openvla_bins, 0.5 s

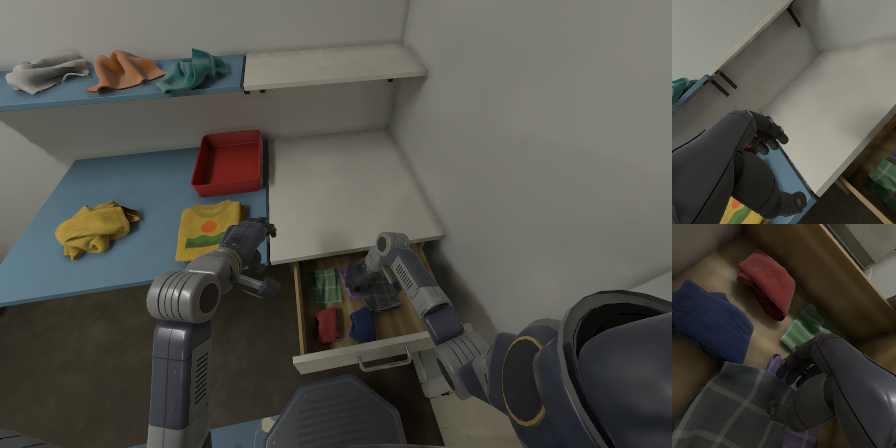R 92 208 839, 24 53 81, -95 28 9, 28, tips 15 25 125, 21 68 125, 4 68 125, -13 69 122, -27 71 109. L -159 58 578, 6 31 95, -16 94 -30, 63, tips 14 -8 124, 21 -85 126, 4 -86 125, -13 -86 122, -27 -88 109. Base. Head -10 52. Camera 1412, -1 -61 -79

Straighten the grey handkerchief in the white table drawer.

134 116 128 124 129 128 75 128 128 128 128 128 128 128 128 128 128 128 128 128 128 128 128 128 128 128 128 128 166 128 128 128 128 128 128 128 128 128 128 128 128 128 128 128 128 128 128 128 128
